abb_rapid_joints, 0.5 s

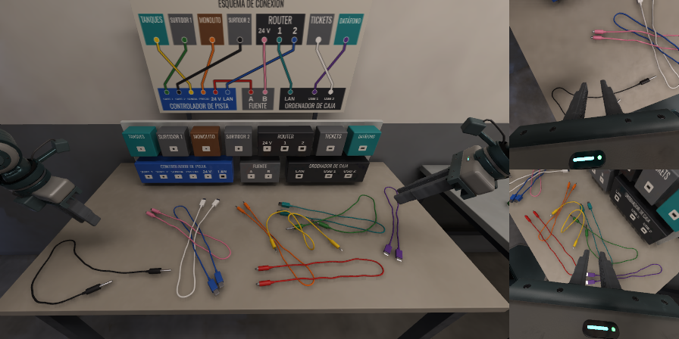R joints 106 83 -96 119 104 -64 -14, 537 -380 218, 37 42 -83, 75 -66 0, 22. L joints 104 79 -100 120 87 -79 26, 520 444 151, 25 -6 -97, -26 -96 -1, 30. Torso joints 648. Base. Head 0 36. Camera 139 0 590, 81 0 -59, 0 -100 0
T_ROB_R: MoveAbsJ [106.4,82.9,-96.5,119.1,104.1,-64.0,-13.5], vmax, fine, tool0;
T_ROB_R: g_MoveTo 22.3;
T_ROB_L: MoveAbsJ [104.5,79.4,-100.1,120.3,87.5,-78.9,26.0], vmax, fine, tool0;
T_ROB_L: g_MoveTo 30.3;
Set_torso [647.8];
Set_base [0.0,0.0,0.0];
Set_head [-0.1,36.0];

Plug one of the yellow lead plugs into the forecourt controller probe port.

T_ROB_R: MoveAbsJ [103.3,62.5,-99.4,116.8,107.5,-57.1,-20.1], vmax, fine, tool0;
T_ROB_L: MoveAbsJ [103.7,61.8,-101.6,130.6,84.0,-75.9,47.9], vmax, fine, tool0;
Set_base [0.0,-0.1,0.0];
